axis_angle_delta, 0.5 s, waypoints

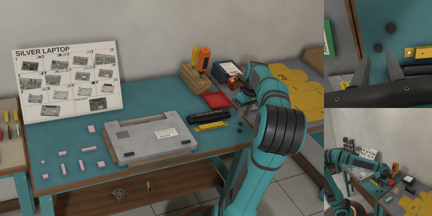R 376 -269 54, 0 0 -100, 0 100 0, 30. Camera -431 733 994, 65 -45 -62, -50 -86 11

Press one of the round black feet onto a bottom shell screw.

position: -0.1 0.1 -3.8
